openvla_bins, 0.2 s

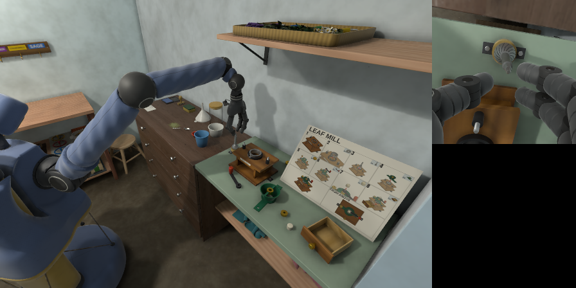R 110 -70 1106, 6 81 58, 72 -43 54, 24, tips 0 -23 176, 15 23 177, -15 24 178. Base. Camera 699, -2 -83 -56

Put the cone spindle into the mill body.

123 136 146 128 141 137 39 128 122 131 128 132 130 128 131 129 128 128 128
